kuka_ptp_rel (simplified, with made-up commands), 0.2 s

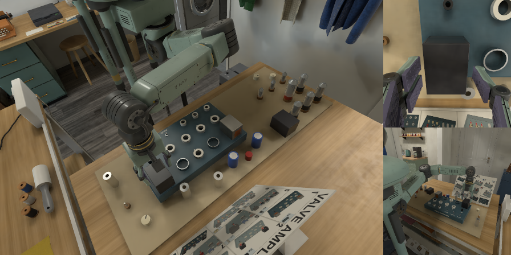R joints -2 112 88 88 69 93 -77, 617 -380 135, 0 0 -100, 16 99 0, 67. Torso joints 618. Base. Camera 925 -458 655, -50 38 -77, 71 70 -12

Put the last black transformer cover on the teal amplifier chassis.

PTP_REL {A1 -3.85, A2 0.61, A3 -2.52, A4 1.11, A5 -0.68, A6 1.84, A7 7.18}
GRIP(70.5)
